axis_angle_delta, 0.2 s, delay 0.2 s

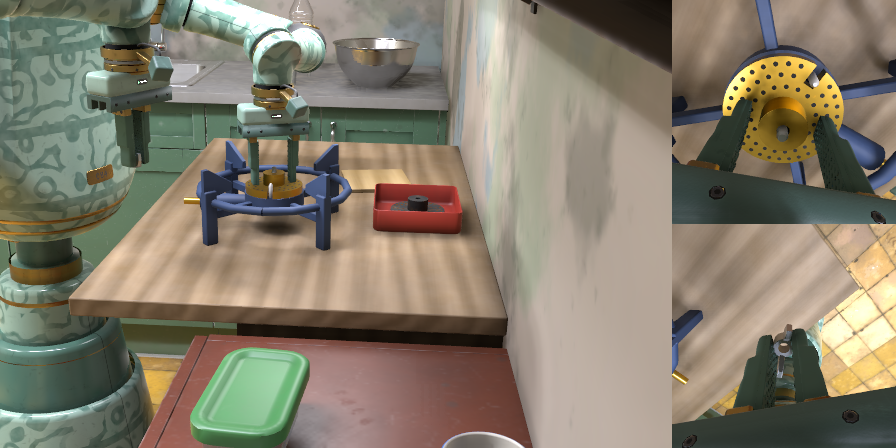R 344 -128 179, 0 0 -100, -11 -99 0, 14. L 402 142 92, 0 0 -100, -70 -71 0, 52. Base. Camera 1098 -969 473, -43 84 -34, 88 47 2

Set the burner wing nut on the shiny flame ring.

right position: 0.4 1.6 0.0; gripper: 0.0
left position: 0.0 0.4 5.1
base: 0.0 0.0 0.0
